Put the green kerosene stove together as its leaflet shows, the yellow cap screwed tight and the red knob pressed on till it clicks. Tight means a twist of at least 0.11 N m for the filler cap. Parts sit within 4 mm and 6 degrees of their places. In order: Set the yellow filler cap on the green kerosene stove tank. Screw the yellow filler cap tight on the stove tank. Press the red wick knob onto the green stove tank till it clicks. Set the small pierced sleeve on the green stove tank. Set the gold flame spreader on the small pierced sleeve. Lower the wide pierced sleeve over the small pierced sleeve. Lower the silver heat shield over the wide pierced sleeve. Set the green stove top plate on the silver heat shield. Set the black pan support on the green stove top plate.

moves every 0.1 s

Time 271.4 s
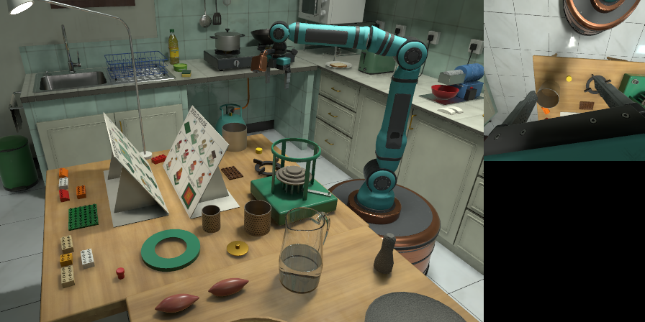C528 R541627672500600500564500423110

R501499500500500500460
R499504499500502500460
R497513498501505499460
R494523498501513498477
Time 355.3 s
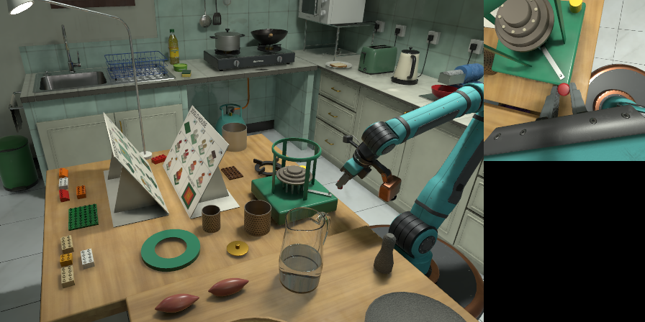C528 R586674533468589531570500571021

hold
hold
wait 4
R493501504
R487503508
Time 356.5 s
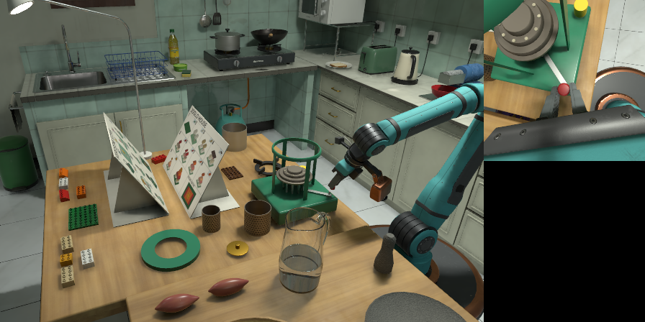C528 R580677537468589531570500571021

R496510503
R498510502
R500509501
R500509500
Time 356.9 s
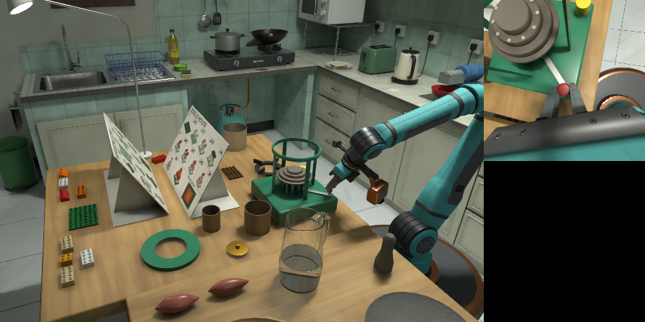C528 R579680538468589531570500571021

R500508500
R500508500
hold
hold
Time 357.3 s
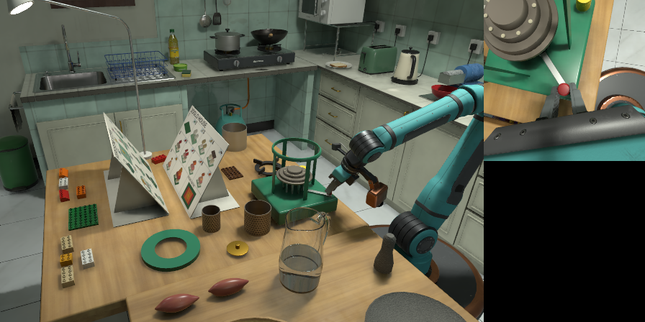C528 R579683538468589532570500571021

hold
R500504501
R500507501
R500511500
R500513500
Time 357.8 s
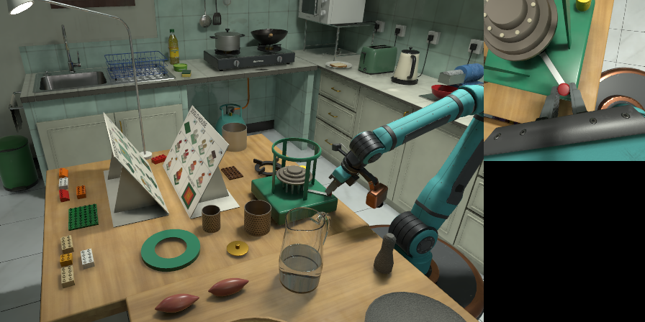C528 R579683538467589532570501571021

R500513500
hold
R500509500
R500504500
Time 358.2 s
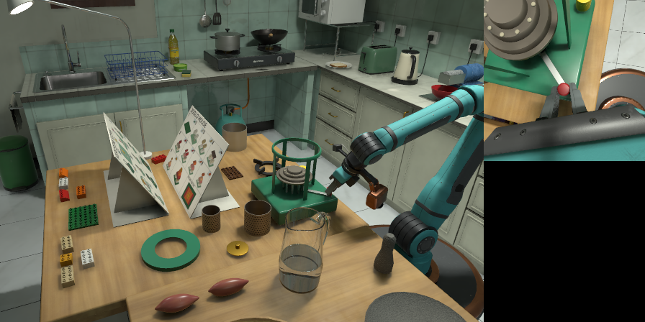C528 R579684538466588532570500572021

R500500500
R500497500
R500496500
hold
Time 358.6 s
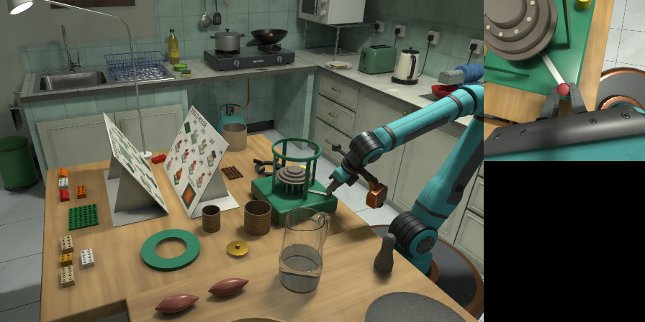C528 R579684538467589531570500571021

hold
hold
R500496500501500500515
hold
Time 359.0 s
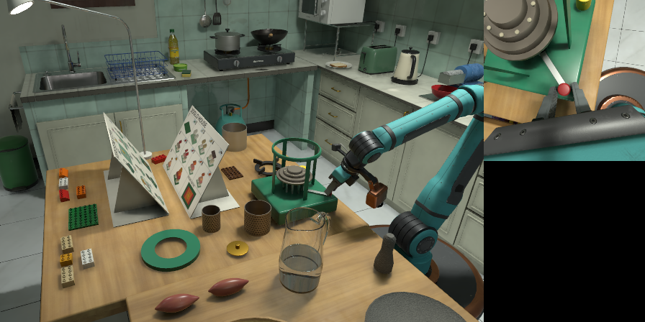C528 R579683538468589532570500571036

hold
hold
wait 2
R504490497
R507480494
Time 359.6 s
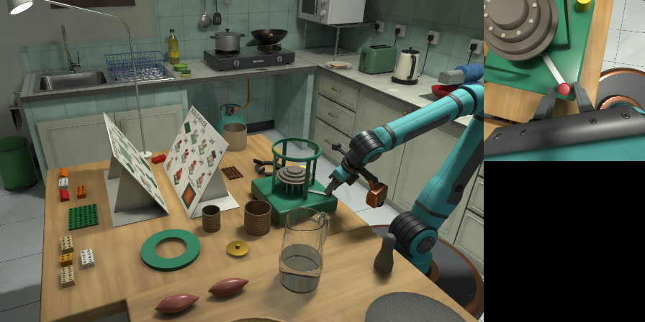C528 R579682537468589532570499571036

R508474490
R505473488
R494475482499500500500
R481477476498500499500
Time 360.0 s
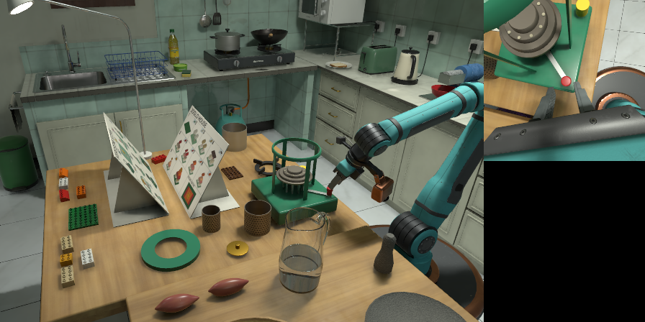C528 R580674534468589532570500571036

R464478468497501497500
R450478462495503495540
R440478460493504493540
R434478461491505492540
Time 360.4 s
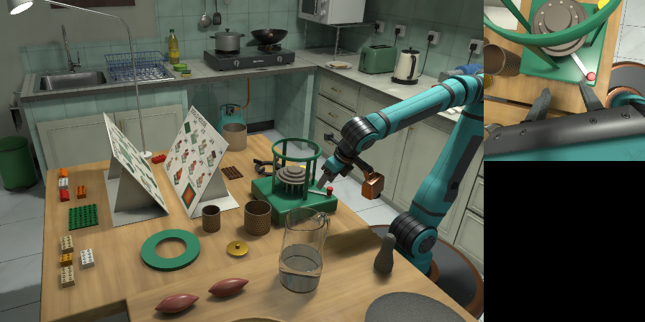C528 R569668524471591529571500570055

R430479465491506492522
R426480471491506492500
R423482478491506493500
R422483485491506493500
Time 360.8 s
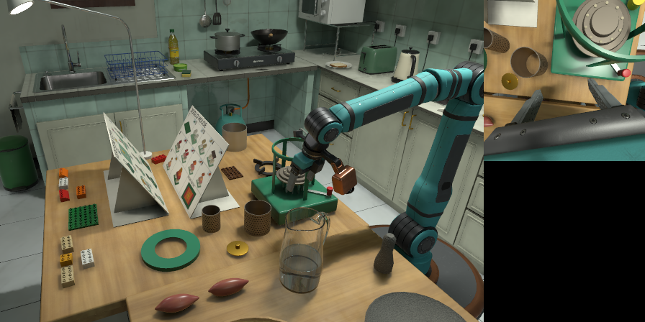C528 R543660512483597520576500565087

R420487493492506494500
R419490500492506495500
R419496505493506495500
R419501509493506496500
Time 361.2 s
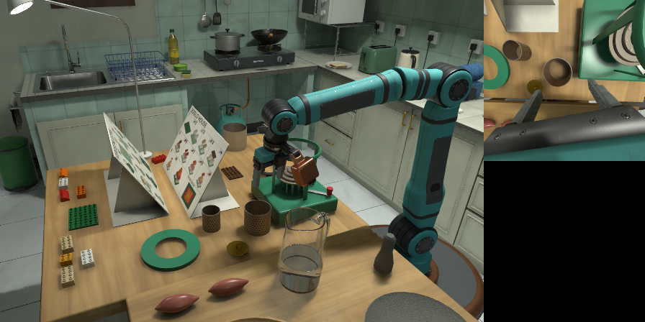C528 R517657510492599512581500559087

R420508510493506496500
R421514509492506496500
R426522507493505496500
R432529504494505497500
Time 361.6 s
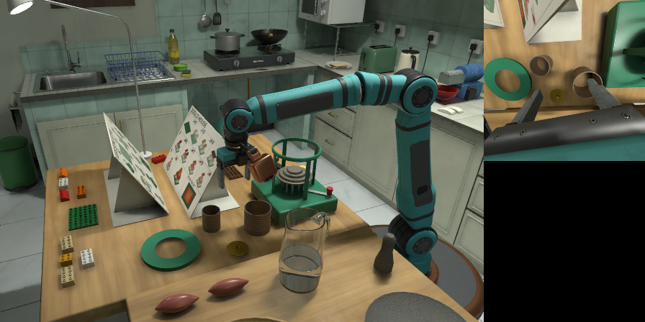C528 R491661513498600504584500554087

R445533501496503498500
R458533499497502499500
R473530498
R485526499
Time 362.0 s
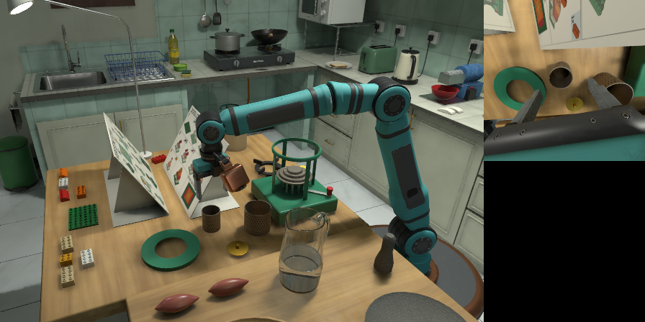C528 R475672513500600500586500551087

R493520499
R498514500
R501508500
R501504500
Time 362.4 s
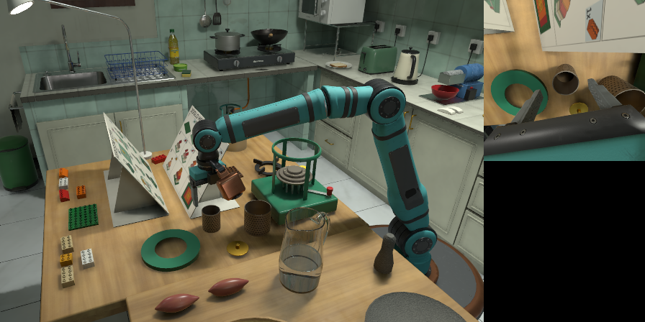C528 R473678513500600500586500551087

R501501500
hold
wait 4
R502498500
R503498500
